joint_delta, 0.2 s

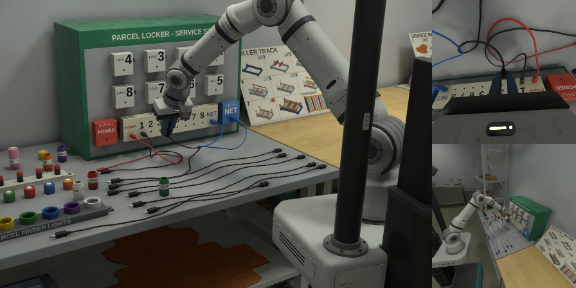R joints -34 40 91 -25 26 43, 655 345 95, 46 9 -88, -19 98 -1, 11. Torso joints 448. Base. Camera -940 721 618, 90 -30 -33, -31 -95 2

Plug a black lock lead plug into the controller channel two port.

R502534450545501424489
